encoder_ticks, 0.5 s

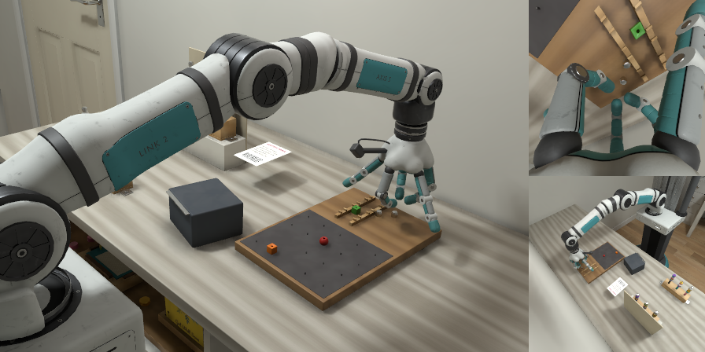R joints 5 65 42 0 73 0, 794 -67 60, 0 0 -100, 100 -9 0, 22, tips 0 -19 133, 110 -35 132, 11 16 133, -11 15 133, -111 -36 131. Torso joints 615. Base. Camera -111 -565 622, 64 62 -46, 71 -70 3
2108,2789,2526,2047,2875,2048,22,0,-19,133,110,-35,132,11,16,133,-11,15,133,-111,-36,131,615,0,0,2048

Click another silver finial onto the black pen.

2102,2828,2487,2047,2875,2054,22,0,-18,133,113,-37,129,11,15,133,-11,15,133,-113,-36,130,615,0,0,2048
